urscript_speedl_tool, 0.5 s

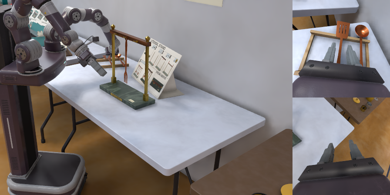R -187 552 1437, 71 64 -29, -2 -40 -92, 48. L -257 796 2436, -24 65 72, 95 1 30, 36. Base. Camera 1622, 1 42 91, 100 -3 0

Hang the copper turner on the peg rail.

speedl(in_tool([0.001, -0.001, 0.000, 0.00, 0.00, 0.00]), a=5) # right
rq_move(124) # right
speedl(in_tool([-0.030, 0.000, 0.066, 0.00, 0.00, 0.00]), a=5) # left
rq_move(157) # left
set_base([0.000, 0.000, 0.000])
